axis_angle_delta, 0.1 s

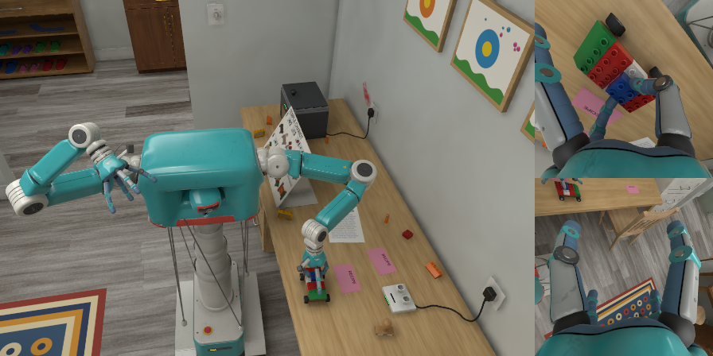R 315 -181 534, 51 55 -67, 62 -77 -16, 126, tips 0 -73 123, 72 0 123, 0 72 123, -72 0 123. L 329 386 74, 12 6 -99, -2 -100 -6, 24, tips 0 18 121, 97 0 107, 0 -20 122, -97 0 107. Base. Camera 1267 83 1412, -74 10 -67, 12 99 1

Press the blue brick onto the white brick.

right position: 0.0 0.0 0.0
left position: -1.2 1.4 -0.1; rotation: 0.00 0.01 1.00 3.0; gripper: 0.9; thumb: 0.0 -3.0 -2.2; index: 0.1 0.0 0.0; middle: 0.0 4.1 -3.6; ring: -0.1 0.0 -0.1
base: 0.0 0.0 0.0
